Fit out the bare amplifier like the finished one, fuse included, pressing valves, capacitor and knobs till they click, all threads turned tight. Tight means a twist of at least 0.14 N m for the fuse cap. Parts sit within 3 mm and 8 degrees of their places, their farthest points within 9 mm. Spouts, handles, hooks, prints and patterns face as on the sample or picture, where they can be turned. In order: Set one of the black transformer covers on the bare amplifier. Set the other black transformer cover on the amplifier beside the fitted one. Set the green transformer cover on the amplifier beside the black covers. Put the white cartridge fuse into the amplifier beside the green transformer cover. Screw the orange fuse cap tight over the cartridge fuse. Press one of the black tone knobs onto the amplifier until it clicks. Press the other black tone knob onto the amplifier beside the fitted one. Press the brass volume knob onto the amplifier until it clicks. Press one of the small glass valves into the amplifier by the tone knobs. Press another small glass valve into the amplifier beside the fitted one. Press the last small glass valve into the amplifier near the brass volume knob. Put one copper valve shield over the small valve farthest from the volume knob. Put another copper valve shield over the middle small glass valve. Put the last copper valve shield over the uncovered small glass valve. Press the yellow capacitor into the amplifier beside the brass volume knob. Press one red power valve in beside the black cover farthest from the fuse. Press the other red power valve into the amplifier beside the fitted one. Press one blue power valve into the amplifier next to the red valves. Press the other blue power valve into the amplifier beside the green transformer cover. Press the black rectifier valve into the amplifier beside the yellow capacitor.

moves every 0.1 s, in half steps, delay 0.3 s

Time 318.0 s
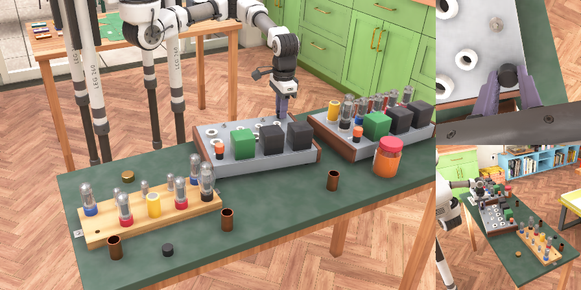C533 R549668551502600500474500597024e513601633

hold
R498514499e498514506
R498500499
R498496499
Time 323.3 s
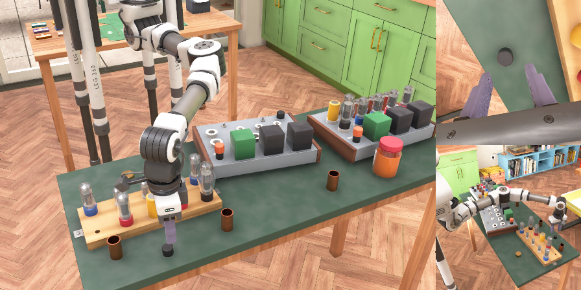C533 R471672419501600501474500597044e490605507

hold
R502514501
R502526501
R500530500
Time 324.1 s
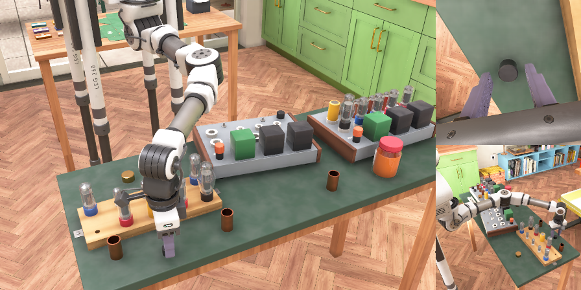C533 R471681419501600500474500597044e489610506

R500500500500500500500
R500500500500500500470
hold
hold
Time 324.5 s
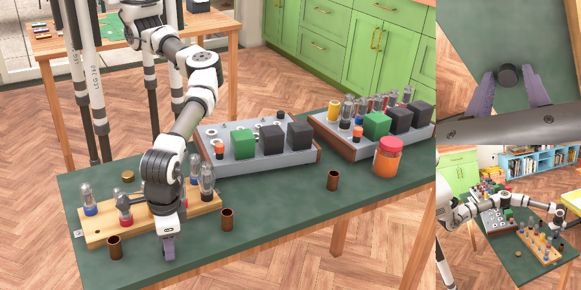C533 R470683419501600500474500597037e489611506

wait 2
R500474500
R501444503
R504414506
R506400511
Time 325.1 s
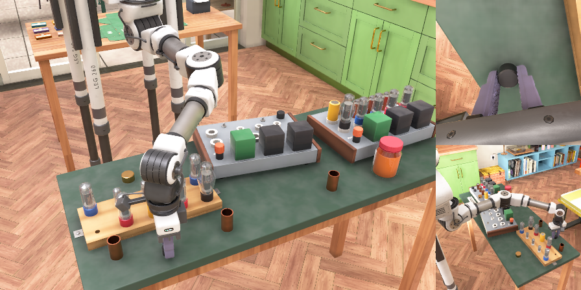C533 R470683419501600500474500597024e489611506

R510394519
R515398532
R525412551
R536430568
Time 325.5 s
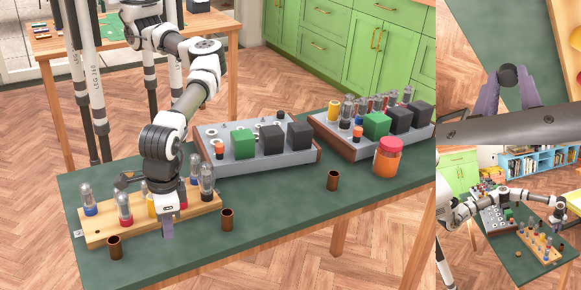C533 R471667420501600500474501597024e492602508

R545458584
R547482594
R549498599
R549502599
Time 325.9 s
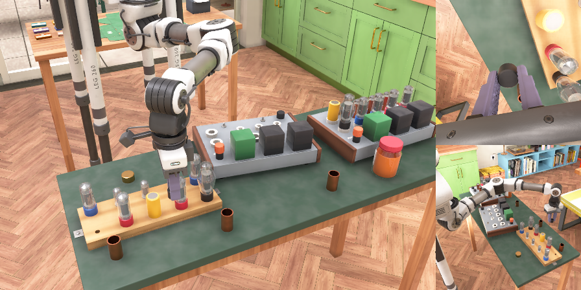C533 R476647430501600499474501597024e501591517

R551502599
R551502599
R549502599
R550502597
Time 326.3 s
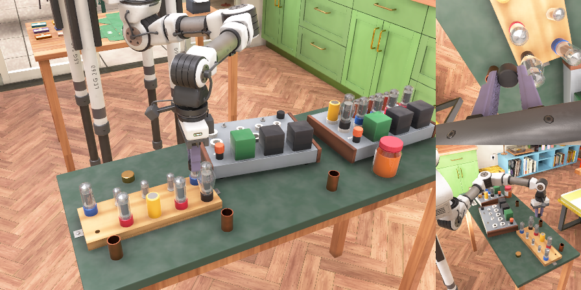C533 R485645448501600499474501597024e515588537

R550502597
R551502599
R551502599
R550500597
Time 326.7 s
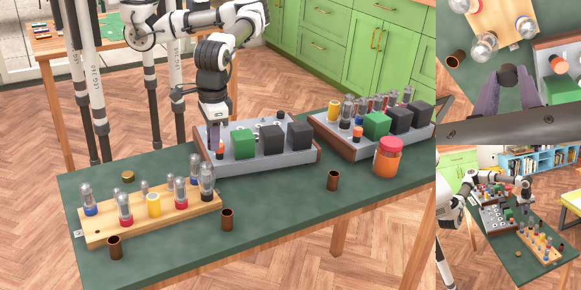C533 R497645472501600499474501597024e524587559

R548500596
R549500599
R549500599
R550502597
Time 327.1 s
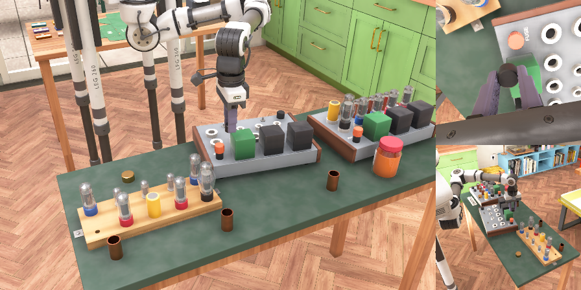C533 R507645491501600499474501597024e527587582

R550502597
R549502599
R549506599
R549516594
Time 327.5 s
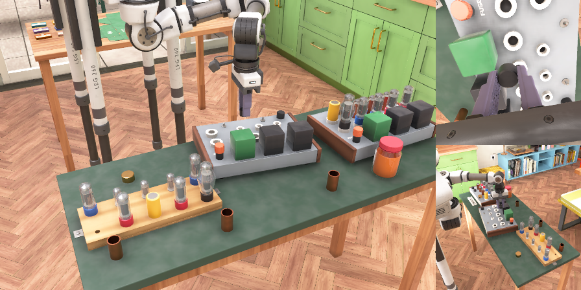C533 R519645515500600499474501597024e524589605

R543538583
R536560568
R522566543501500498500
R510556519
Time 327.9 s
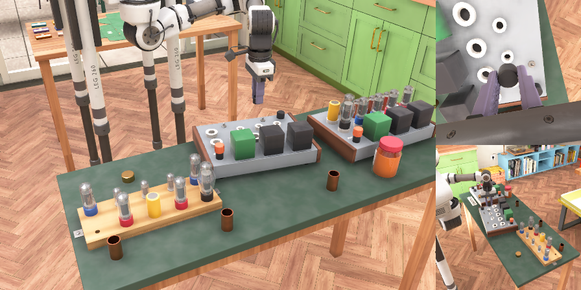C533 R529647536500600500474500597024e516592626

R502532505
hold
hold
hold
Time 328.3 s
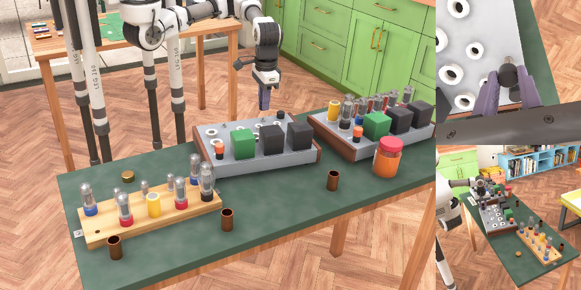C533 R534660547501600500474500597024e512599634

R500514500e502516501
R500528500
R500532500
R500528500
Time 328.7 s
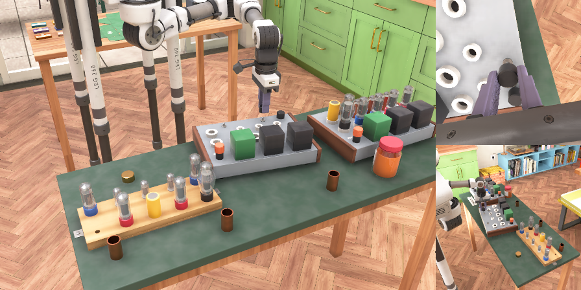C533 R534661547501600500474500597024e512600634

R501522498
R500524500
R500524500
R500530500
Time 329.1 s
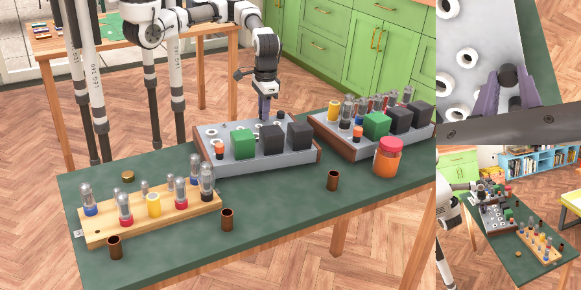C533 R534668547501600500474500597024e512604634

R500532500
hold
hold
R500514500
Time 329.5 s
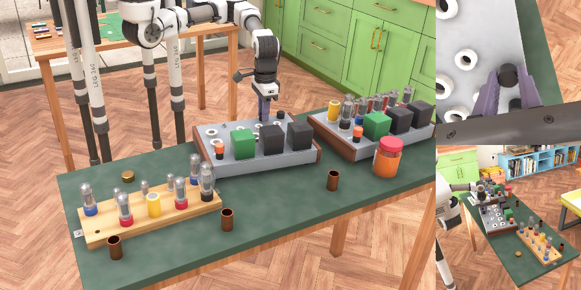C533 R534668547502600500474501597024e513605634

R500500500
R499496502
hold
hold
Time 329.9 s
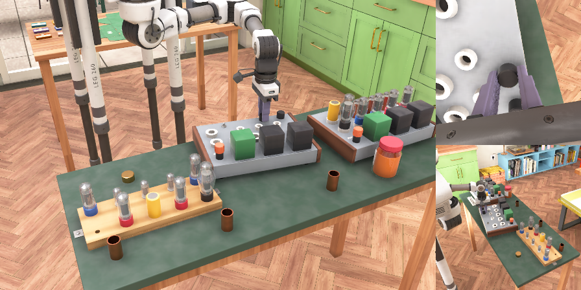C533 R534669547501600500474500597024e513605634

R500496500500500500511
hold
hold
hold
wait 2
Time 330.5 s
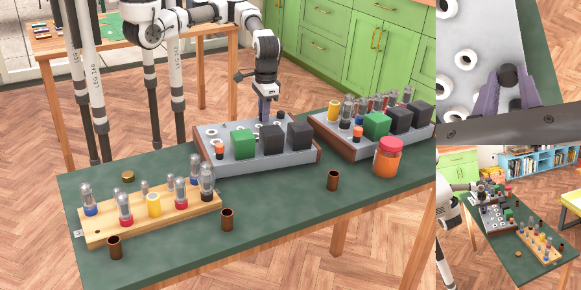C533 R534668547501600500474500597024e513604634

hold
hold
R494474498
R484450492500500500519
R459444478
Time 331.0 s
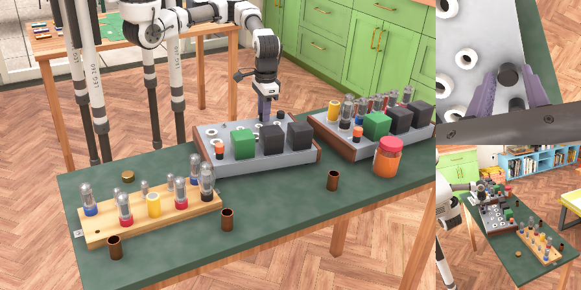C533 R534668547501600500474500597035e512604634

R435454462
R420478452
R413500449
R411512448
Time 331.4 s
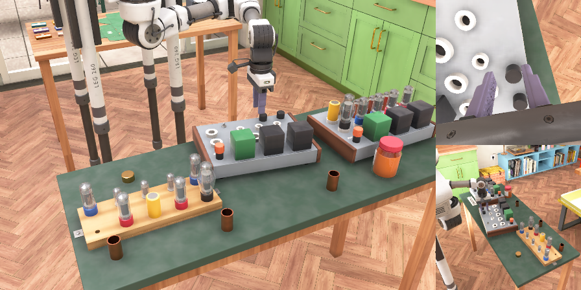C533 R528658543501600500474500597035e513600633

R411516448
R411518448e534508430
R411518448e533510416
R411518448e531508409
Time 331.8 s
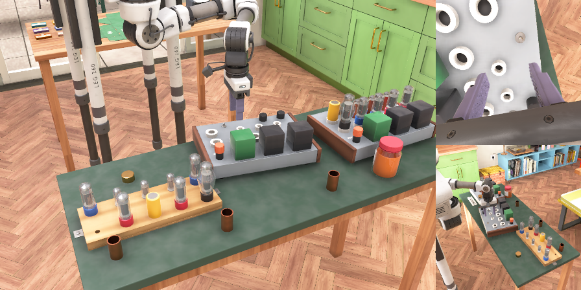C533 R512658533501600500474500597054e519597623

R411516448e527504403
R411516448e522506395
R411518448e515508385
R411518448e509510383
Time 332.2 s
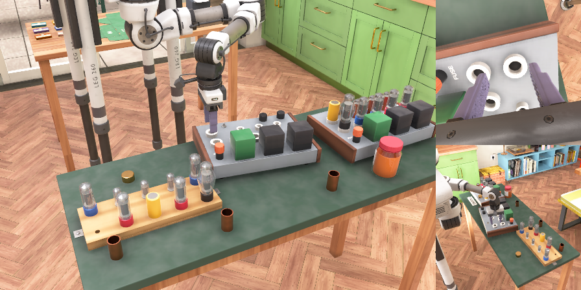C533 R493662522501600500474501597054e526598605

R411518448e500510380
R411516448e490510378
R411516448e481514379
R411516448e470514379
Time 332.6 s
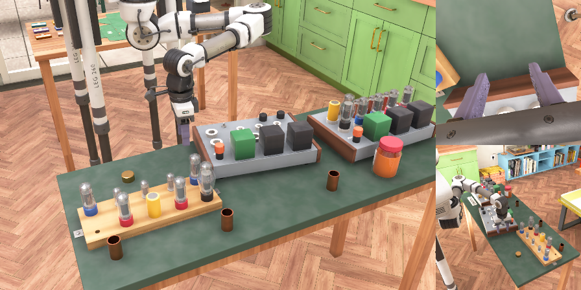C533 R471666509501600500474501597054e529599580

R411518448e460516381
R411518448
R416520450
R435524462
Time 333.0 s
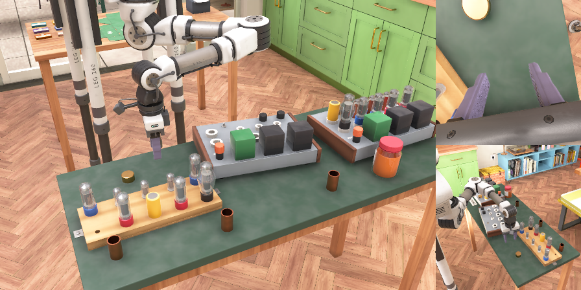C533 R454669499501600499474501597054e525602553

R459526478
R482518491
R495506496
hold
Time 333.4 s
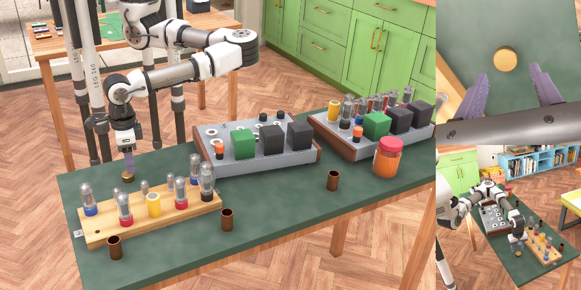C533 R437674488501600499474501597054e515605532

hold
R502514501
R504528501
R502530501
R500524500500500500460
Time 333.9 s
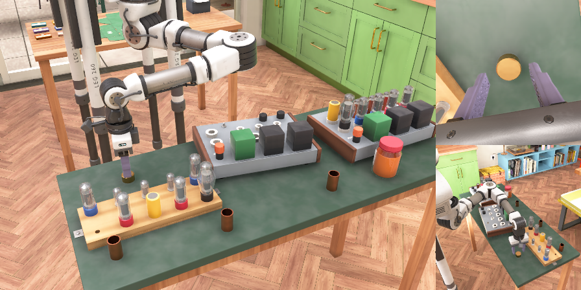C533 R434676487501600499474501597054e513606529

R499516502500500500460
R500508500500500500460
R500502500500500500460
R500500500500500500464
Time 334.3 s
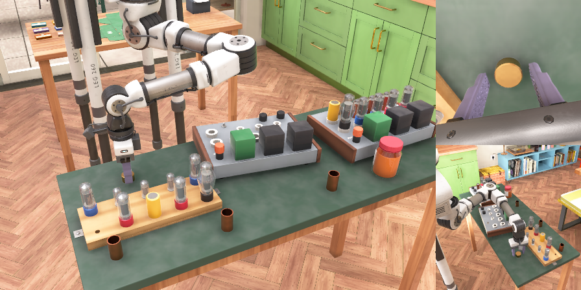C533 R435681487501600499474501597054e513609529

hold
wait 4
R505478504
R513454510
R537444525
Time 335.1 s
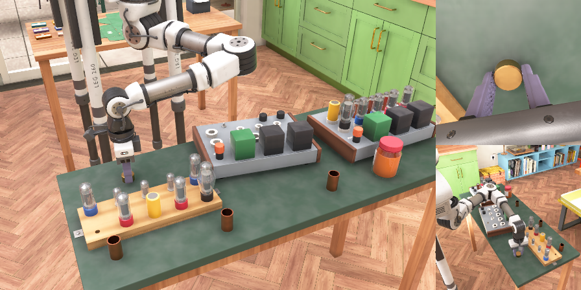C533 R435683487501600499474501597035e513610529

R562448544e548476581
R577460556e551482601
R584474561
R586480561
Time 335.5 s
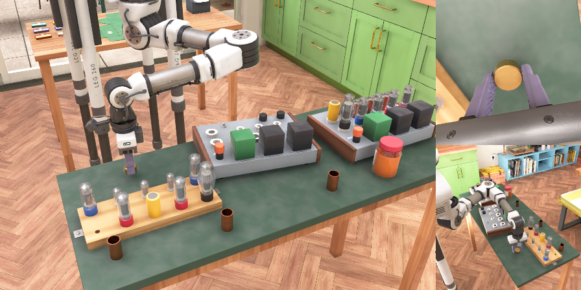C533 R437676489501600499474501597035e516605534

R585482563
R585482563
R586482561
R584480561
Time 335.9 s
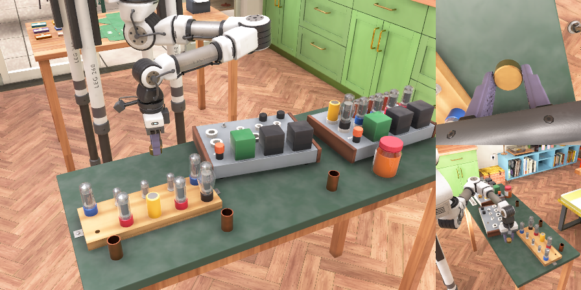C533 R454669501501600499474501597035e526601559

R584480561
R586482561
R586482561
R584482561
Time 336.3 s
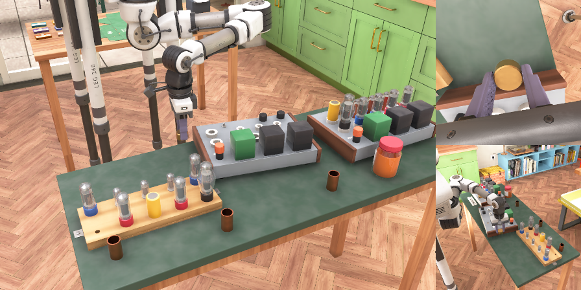C533 R472665515501600499474501597035e529598588

R580484559
R565496547
R543510532
R522510515
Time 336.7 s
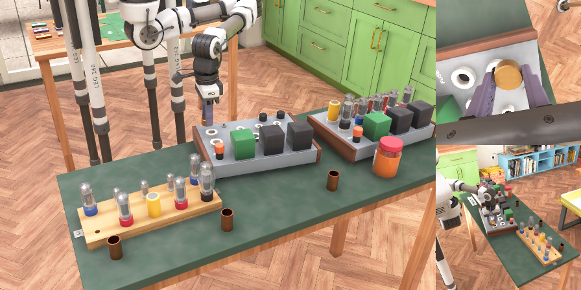C533 R493660530501600499474501597035e522597615

hold
hold
hold
hold
